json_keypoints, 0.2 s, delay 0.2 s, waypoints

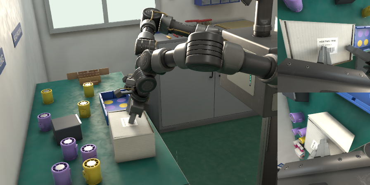R 586 -111 116, 46 42 -78, -58 -53 -62, 0. L 597 -2 120, 24 -33 -91, -30 -92 25, 0. Base. Camera 775 1084 697, -18 -91 -39, -97 22 -7
{"right": {"points": [530.9, -161.6, 210.1, 591.7, -105.4, 122.7, 580.2, -115.9, 110.2]}, "left": {"points": [568.4, 37.8, 229.1, 594.5, -10.9, 122.1, 600.5, 7.5, 117.1]}, "base": [0.0, 0.0, 0.000]}

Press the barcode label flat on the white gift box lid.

{"right": {"points": [532.2, -163.8, 204.8, 592.7, -108.1, 116.9, 580.9, -118.8, 104.3]}, "left": {"points": [558.1, 36.5, 226.3, 584.1, -11.8, 119.1, 590.1, 6.6, 114.1]}}
